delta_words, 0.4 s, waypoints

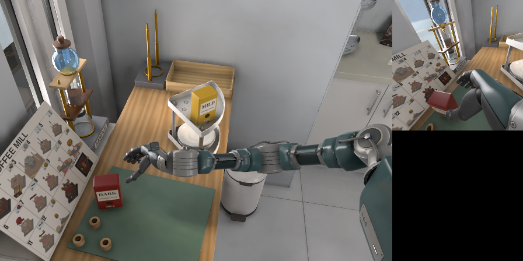R -170 823 688, -75 64 -16, -20 1 98, 72, tips 15 3 125, 21 90 125, 4 90 125, -13 90 122, -28 92 108. Base. Camera 993, 4 69 73, 100 -5 0

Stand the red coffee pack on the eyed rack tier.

R left 76 down 72 near 21 cw 2 open 1t500500500i500500500m500500500r500500500l500500499 B500500500
